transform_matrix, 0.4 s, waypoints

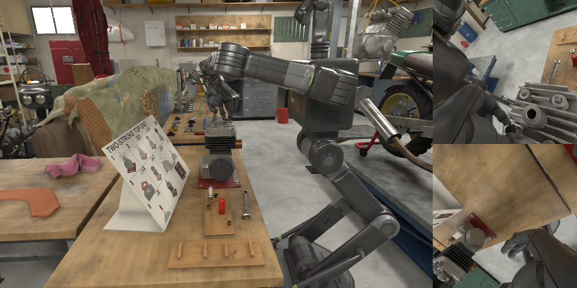R 412 -304 264, -26 97 0, 2 1 -100, 66, tips 15 6 124, 24 87 125, 6 88 126, -10 40 66, -21 39 59. L 351 1 254, 0 0 -100, 77 -63 0, 3, tips 15 -33 125, 16 -58 126, 6 -45 63, -10 -43 56, -22 -41 51. Base. Camera 364 1035 499, 3 -94 -33, -100 -3 -2
right matrix: 0.965 0.020 -0.261 0.412 0.261 0.007 0.965 -0.304 0.021 -1.000 0.001 0.264; gripper: 0.066; thumb: 0.015 0.006 0.124; index: 0.024 0.087 0.125; middle: 0.006 0.088 0.126; ring: -0.010 0.040 0.066; little: -0.021 0.039 0.059
left matrix: 0.634 0.774 0.001 0.351 0.774 -0.634 0.003 0.001 0.003 -0.001 -1.000 0.254; gripper: 0.003; thumb: 0.015 -0.033 0.125; index: 0.016 -0.058 0.126; middle: 0.006 -0.045 0.063; ring: -0.010 -0.043 0.056; little: -0.022 -0.041 0.051
base: 0.000 0.000 0.000

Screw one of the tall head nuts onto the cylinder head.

right matrix: 0.965 0.019 -0.261 0.412 0.261 0.007 0.965 -0.304 0.020 -1.000 0.002 0.264; thumb: 0.014 0.006 0.125; middle: 0.006 0.088 0.125; ring: -0.010 0.040 0.065
left matrix: 0.629 0.778 0.002 0.352 0.778 -0.629 0.002 0.001 0.003 0.001 -1.000 0.255; gripper: 0.010; thumb: 0.016 -0.028 0.125; index: 0.016 -0.062 0.126; ring: -0.010 -0.044 0.056; little: -0.021 -0.041 0.051
